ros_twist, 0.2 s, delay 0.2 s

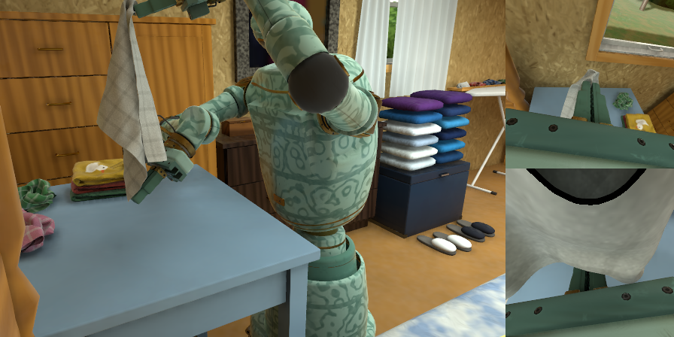R 601 134 924, 78 22 -59, 27 -96 -1, 3. L 559 145 1278, 91 -23 -34, -25 -97 -1, 2. Base. Camera 748 876 1204, -47 -83 -30, -87 50 -1

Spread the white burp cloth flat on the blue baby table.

right_twist: {linear: {x: -0.028, y: -0.009, z: 0.001}, angular: {x: -0.01, y: 0.01, z: -0.15}}
right_gripper: {position: 0.036}
left_twist: {linear: {x: 0.001, y: -0.004, z: 0.000}, angular: {x: -0.01, y: 0.01, z: 0.50}}
left_gripper: {position: 0.000}
cmd_vel: {linear: {x: 0.000, y: 0.000}, angular: {z: 0.00}}
